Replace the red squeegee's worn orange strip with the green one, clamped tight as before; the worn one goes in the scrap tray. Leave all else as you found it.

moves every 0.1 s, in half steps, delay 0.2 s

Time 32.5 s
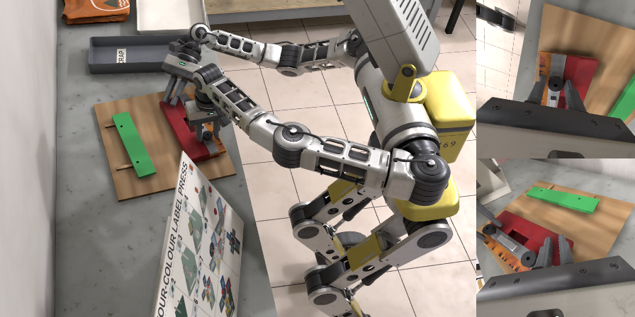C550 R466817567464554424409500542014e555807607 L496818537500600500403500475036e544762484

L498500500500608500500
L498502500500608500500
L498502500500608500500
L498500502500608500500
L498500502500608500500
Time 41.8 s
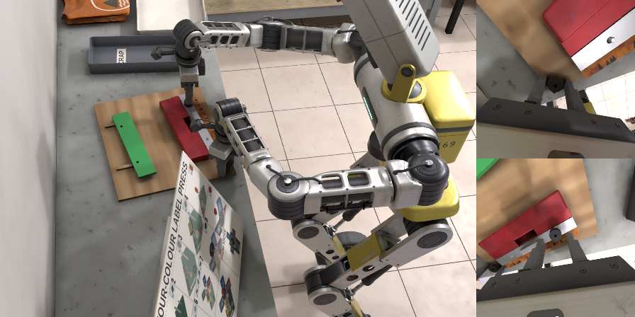C550 R481810569500600501487499599042e537782605 L509825516500600500547500588037e541767452

L491468504517512528500
L486460508524516537495
L475464514527518540500
L462474519527518540494
R500500500 L453484524529518540500
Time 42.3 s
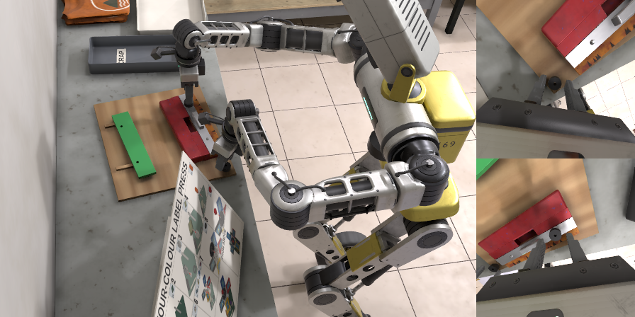C550 R481810569500600500487500599042e537782605 L507819517480597512554500584031e542765442

L450488527531518538494
L448490527534518537500
L449490525534518535495
L457490520529514530500
L466492518524512525500
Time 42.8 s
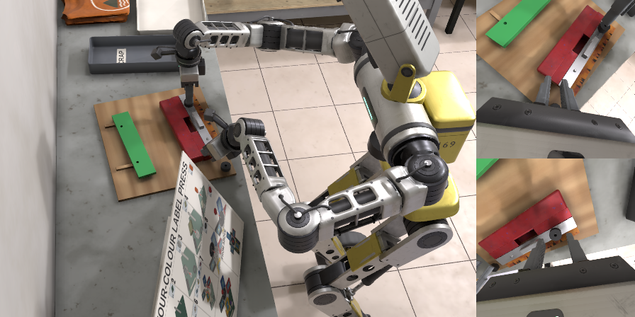C550 R481810569500600500487500599042e537782605 L494814523452576544568500574019e546771432

L477494512517508517500
L485496505512504510500
L493498503
hold
hold
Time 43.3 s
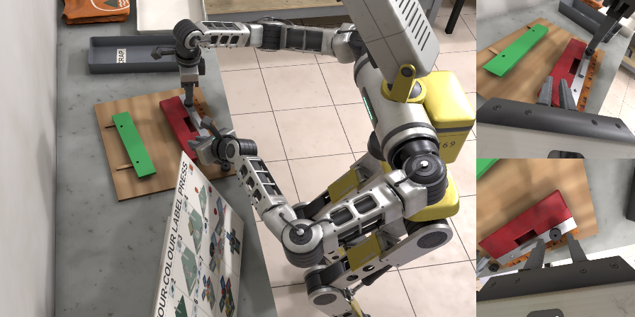C550 R481810569500600500487500599042e537782605 L486811527444555562575500567014e550779429

hold
hold
L502500502500502500500
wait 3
R500510500500498500496 L500514500
R500522500500496500500e505500507 L500528500
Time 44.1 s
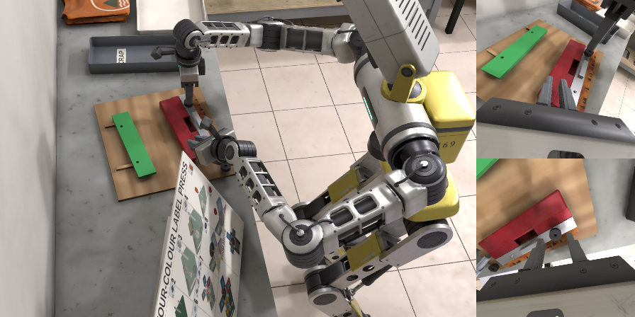C550 R481810569500600500487500599042e537782605 L486811528445554563575500566014e550779429

R500530500e506496511 L500530500
R500532500498498500500e506494513 L500524500
R500530500e504496511 L500522500
R500522500e503498507 L500518500
R500512500e501498504 L500518498
